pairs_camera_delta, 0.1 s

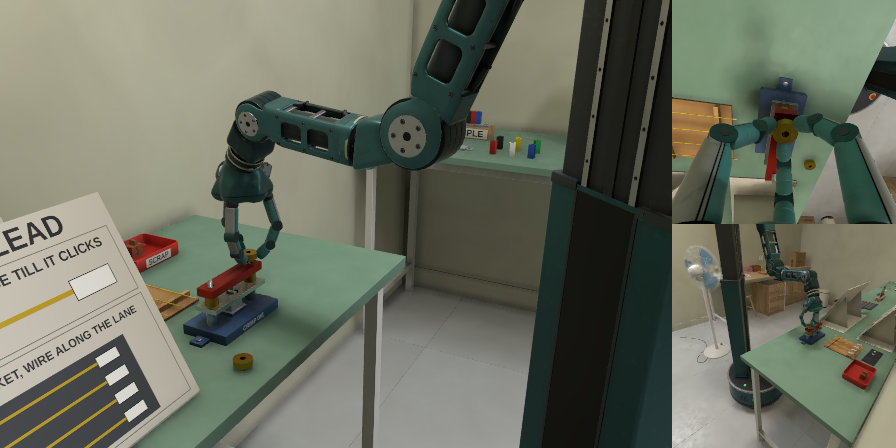R -149 46 1078, 3 96 29, 67 20 -72, 24, tips 0 -19 152, 19 11 152, -18 10 152. Base. Camera 514, 1 -94 -34

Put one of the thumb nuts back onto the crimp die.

position x=+1 y=+1 z=+0 rotation rx=-0.2 ry=+19.4 rz=+6.6 grip=-15 thumb thumb_x=+0 thumb_y=+8 thumb_z=-4 index index_x=-11 index_y=-7 index_z=-5 middle middle_x=+11 middle_y=-7 middle_z=-5 | base forward=+0 left=+0 turn_left=+0.0
